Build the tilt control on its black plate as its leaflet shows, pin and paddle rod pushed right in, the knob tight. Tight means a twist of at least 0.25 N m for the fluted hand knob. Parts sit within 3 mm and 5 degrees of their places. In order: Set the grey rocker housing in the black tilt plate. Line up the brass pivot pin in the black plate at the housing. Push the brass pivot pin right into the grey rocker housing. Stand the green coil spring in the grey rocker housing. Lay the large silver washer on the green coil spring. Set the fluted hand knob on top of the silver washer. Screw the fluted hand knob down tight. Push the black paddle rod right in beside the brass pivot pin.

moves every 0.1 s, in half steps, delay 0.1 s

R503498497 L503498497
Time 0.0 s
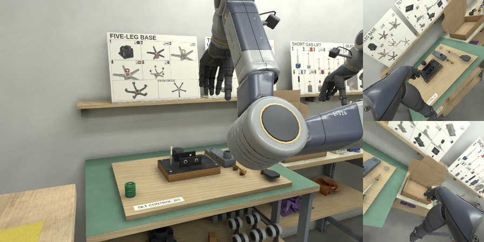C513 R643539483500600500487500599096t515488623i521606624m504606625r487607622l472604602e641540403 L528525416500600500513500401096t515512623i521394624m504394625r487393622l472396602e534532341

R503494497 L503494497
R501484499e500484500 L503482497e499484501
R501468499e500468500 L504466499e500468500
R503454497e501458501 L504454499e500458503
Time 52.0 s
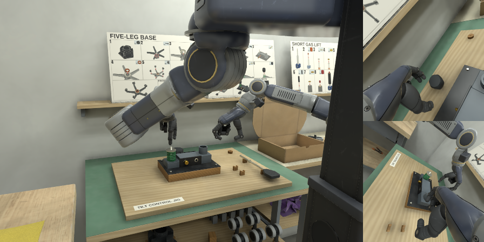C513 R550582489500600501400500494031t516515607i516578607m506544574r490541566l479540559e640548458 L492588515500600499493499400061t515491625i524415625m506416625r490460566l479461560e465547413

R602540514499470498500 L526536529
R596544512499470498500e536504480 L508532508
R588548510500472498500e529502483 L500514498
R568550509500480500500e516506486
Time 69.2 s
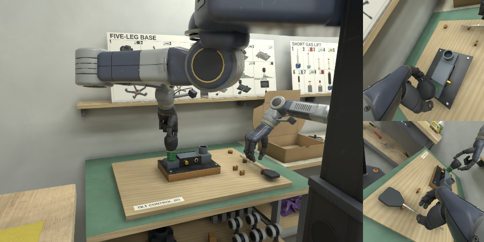C513 R579600493501600500407500464021t515529624i523565625m506565625r490541566l479539559e652553449 L491578483498596474496474404059t515490625i524416625m506416625r490460566l479461560e448509406

L497500497500394500500e515498537
L497500495500390500500
L497498495500386500500e524510550
L500498494500384500500e526510550
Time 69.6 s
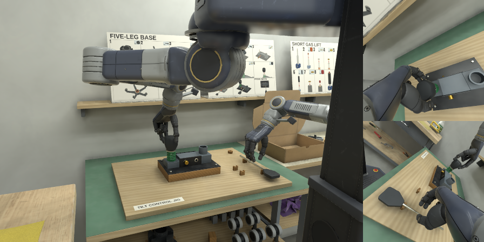C513 R579600493501600500407500464021t515529624i523565625m506565625r490541566l479539559e652553449 L491578483518597481566474430059t515490625i524416625m506416625r490460566l479461560e451509412

L500500492500384500500
L502500492500384500500t500498500i500503500m500503500e531522547
L502500492498386500500t500495500i500505500m500505500e532526543
L504498493498388500500i500505500m500505500e526520534
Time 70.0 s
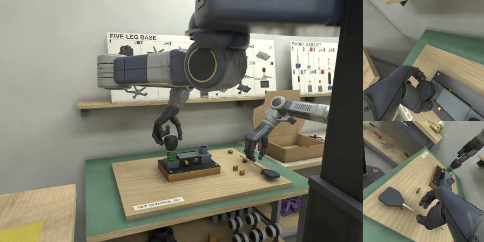C513 R579600493501600500407500464021t515529624i523565625m506565625r490541566l479539559e652553448 L491578483526597503596474507058t515490625i524417625m506417625r490460566l479461560e457512422

L504500493500424500500t500496500i500505500m500505500e519508523
L501498496500472500500i499502500m500503500e508498510
Lt501484498i499507499m500508498r500500498l500499498
L503500497500500500500t503471494i498513498m500514496r500500497l501500497
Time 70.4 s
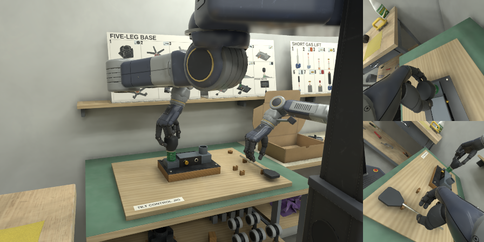C513 R579600493501600500407500464021t515529624i523565625m506565625r490541566l479539559e652553448 L490578483521597515578474557052t515488625i524421625m506420626r490460566l479461560e460514426

Lt503466491i498516497m500516495
Lt503466491i498518497m499518495r500500497l501499497
L500498498500504500500r500500497l501500497
L500498500500540498500
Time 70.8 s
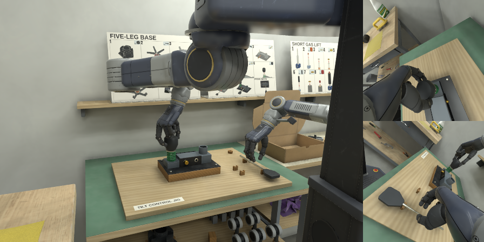C513 R579600493501600500407500464021t515529624i523565625m506565625r490541566l479539559e652553448 L491578483520597515578475557048t515485624i524422625m506421625r490460563l479461556e461514426

L498498501500586498500r500500497l500500498e484482481
L499498504500608498500e476470471
L499498504500614498500
L501498504500614498500t501467491r500499498l500499498e470482455
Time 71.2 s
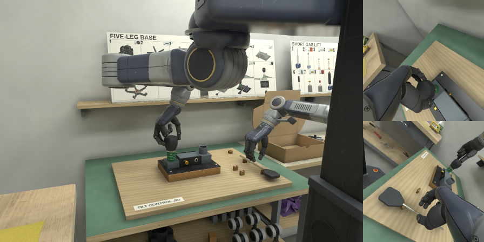C513 R579600493501600500407500464021t515529624i523565625m506565625r490541566l479539559e652553448 L491578483526597502596474509048t516485624i524422625m505422625r490460560l479460553e458510423

L503498503502614500500
L503498503502616500500e477488453
L505500503500614498500t500467491m501517495r500499498l500499499
L506500501499610498500e483500463
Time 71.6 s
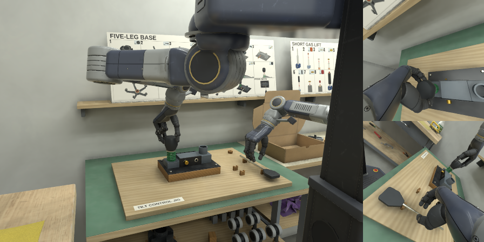C513 R579600493500600500407500464021t515529624i523565625m506565625r490541566l479539559e652554449 L491578483517597481568475431048t516485624i524422625m505422625r490459558l479459552e452507413

L506498500500604500500e488494474
L504498499500600500500r499498499
L505498497498596500500e496514491
L505498497498596500500
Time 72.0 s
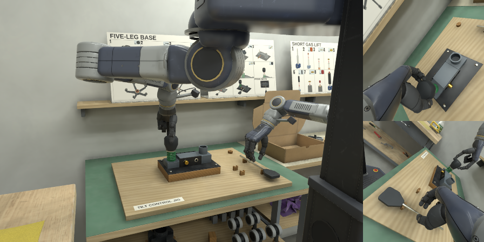C513 R579600493501600500407500464021t515529624i523565625m506565625r490541566l479539559e652553448 L491578483499597474497474403048t515485624i524422625m506422625r490458556l478459551e449507406

L505498497498598500500e503530505
L505498495500600500500
L503500495500606500500e513526528
L504498493498612500500
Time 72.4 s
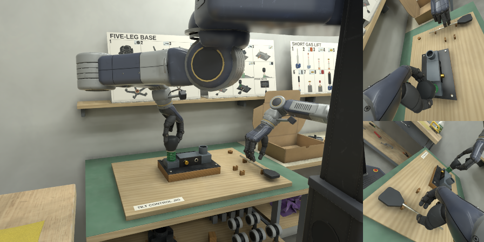C513 R579600493501600500407500464021t515529624i523565625m506565625r490541566l479539559e652553448 L491578483482597482432474431048t515485624i524422625m506422625r490457556l478459551e449512406

L504498493498616501500e525512554
L502500492498616501500e529502557
L500498492500616502500e531496557
L500498494500616502500e532490554
